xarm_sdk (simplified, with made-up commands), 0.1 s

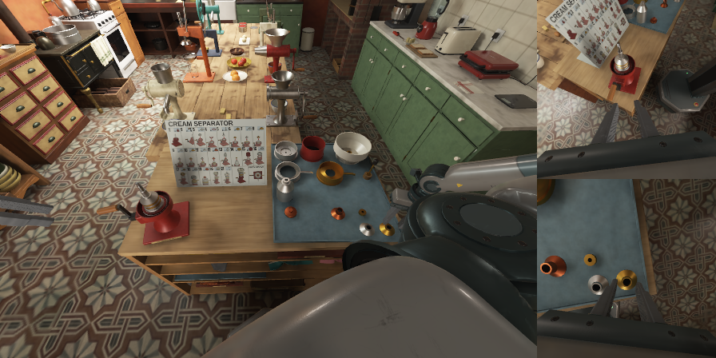R 177 -634 901, 0 0 -100, -77 -64 0, 42. L 649 315 1132, 4 -50 -87, -100 -8 0, 36. Base. Head -32 50. Camera 119 -41 1602, 54 -33 -77, -53 -85 0
right.set_servo_cartesian([177.4, -634.1, 901.4, 179.9, 0.1, -50.2])
right.set_gripper_position(279)
left.set_servo_cartesian([648.9, 314.5, 1131.8, 179.9, -30.1, -85.1])
left.set_gripper_position(237)
base.move(0.0, 0.0, 0.0)
head.move(-31.8, 50.5)

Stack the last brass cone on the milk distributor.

right.set_servo_cartesian([177.5, -634.1, 893.5, 179.9, 0.0, -50.2])
left.set_servo_cartesian([649.0, 314.4, 1131.8, 179.9, -30.2, -85.1])
head.move(-31.7, 50.4)
